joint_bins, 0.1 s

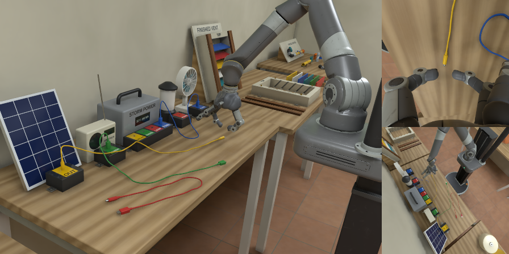R joints 45 38 38 118 -59 42 22, 528 -130 52, 4 -8 -100, 99 -11 5, 29, tips 0 -27 157, 30 125 157, 0 25 160, -30 123 159. Torso joints 795. Base. Camera -93 1257 646, 46 -81 -37, -85 -52 9

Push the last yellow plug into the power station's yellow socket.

128 128 128 128 128 128 129 48 128 129 128 128 128 128 128 128 128 128 128 128 128 128 128 128
